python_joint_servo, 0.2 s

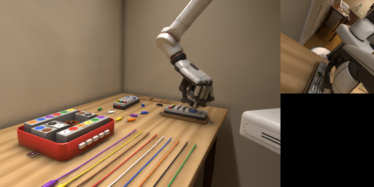R joints -29 31 105 -34 94 146, 442 158 54, 4 1 -100, -79 -61 -4, 0, tips 24 50 155, 27 79 157, 9 64 89, -15 61 80, -31 60 72. Torso joints 493. Base. Camera -249 635 281, 92 -32 -21, -32 -95 3
arm.servo_j([-0.498, 0.537, 1.834, -0.596, 1.642, 2.551])
arm.gripper.move(0.000)
arm.move_thumb(0.024, 0.050, 0.155)
arm.move_index(0.027, 0.079, 0.157)
arm.move_middle(0.009, 0.064, 0.089)
arm.move_ring(-0.015, 0.061, 0.080)
arm.move_little(-0.031, 0.060, 0.072)
torso.move(0.493)
base.move(0.000, 0.000, 0.000)

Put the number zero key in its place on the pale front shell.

arm.servo_j([-0.482, 0.549, 1.827, -0.574, 1.641, 2.524])
arm.move_thumb(0.026, 0.062, 0.149)
arm.move_index(0.028, 0.069, 0.150)
arm.move_middle(0.009, 0.063, 0.089)
arm.move_little(-0.030, 0.059, 0.072)
